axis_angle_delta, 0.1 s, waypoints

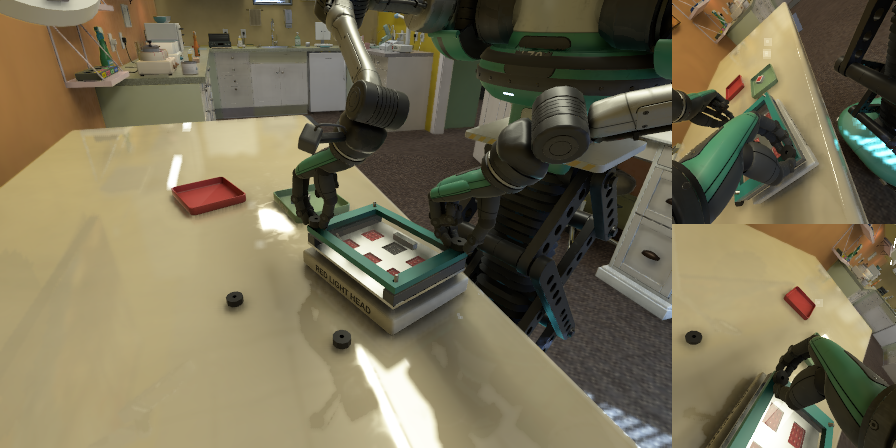R 489 -96 93, 0 0 -100, 19 -98 0, 16, tips 14 31 124, 23 62 124, 6 62 124, -10 42 56, -22 42 51. L 353 89 95, -1 1 -100, 4 100 1, 15, tips 17 -32 123, 24 -64 125, 5 -61 124, -10 -43 56, -22 -42 51. Base. Camera 780 372 380, -51 -72 -47, -82 58 1

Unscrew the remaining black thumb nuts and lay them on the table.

right position: 0.3 -0.1 0.0; rotation: 0.00 -0.01 1.00 37.7; gripper: 0.1; thumb: 0.4 2.1 -0.7; index: -0.1 -1.0 -0.3; middle: 0.0 -1.0 -0.4; ring: 0.0 0.0 0.0; little: 0.0 0.0 0.0
left position: 0.0 0.0 0.0; rotation: -0.03 -0.03 1.00 16.8; gripper: 0.1; thumb: 0.2 -2.1 -0.8; index: -0.2 1.3 -0.4; middle: 0.0 0.8 -0.4; ring: 0.0 0.0 0.0; little: 0.0 0.0 0.0
base: 0.0 0.0 0.0
